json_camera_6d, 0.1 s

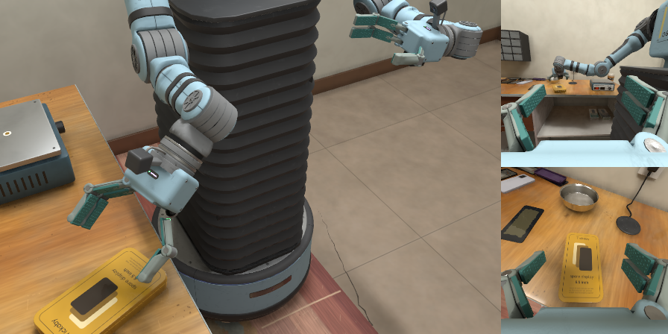R -191 115 706, -58 81 -8, -76 -51 41, 120. L 224 -229 961, -89 12 -43, -41 -61 67, 120. Camera 635, 0 -77 -64
{"right": {"position": [-0.191, 0.115, 0.706], "rotation": [-0.292, -0.296, -0.909, -0.759, -0.507, 0.409], "gripper": 0.120}, "left": {"position": [0.224, -0.229, 0.961], "rotation": [0.186, -0.780, -0.598, -0.408, -0.615, 0.675], "gripper": 0.120}}

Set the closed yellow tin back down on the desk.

{"right": {"position": [-0.184, 0.095, 0.700], "rotation": [-0.289, -0.302, -0.909, -0.751, -0.517, 0.411], "gripper": 0.120}, "left": {"position": [0.224, -0.229, 0.960], "rotation": [0.186, -0.779, -0.598, -0.409, -0.615, 0.674], "gripper": 0.120}}
